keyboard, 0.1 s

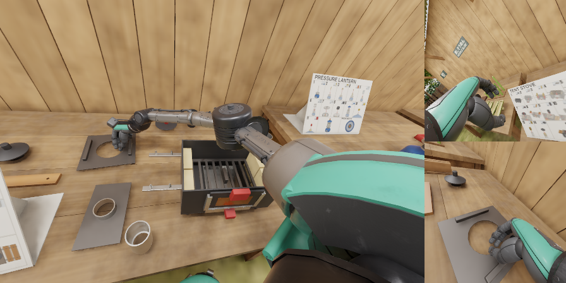R -307 513 461, -20 94 -26, -79 1 62, 4, tips 15 38 124, 24 57 125, 6 57 125, -10 40 66, -22 39 60. L -574 108 -106, -31 88 36, 59 47 -65, 47, tips 15 -16 124, 24 -77 125, 6 -77 126, -10 -40 66, -22 -39 59. Base. Head -43 32. Camera 533, 12 66 74, 99 -17 0

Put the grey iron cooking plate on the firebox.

R> d12 w2 B 0 0 0.1
